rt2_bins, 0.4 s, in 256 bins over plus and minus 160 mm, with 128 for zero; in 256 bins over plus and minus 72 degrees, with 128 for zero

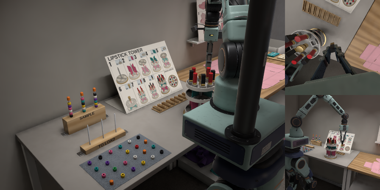R 395 -360 958, 1 0 -100, 62 -78 0, 17. Base. Camera -368 711 1408, 69 -58 -43, -65 -76 -3

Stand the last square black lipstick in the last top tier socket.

0 116 180 166 128 128 138 255 128 128 128
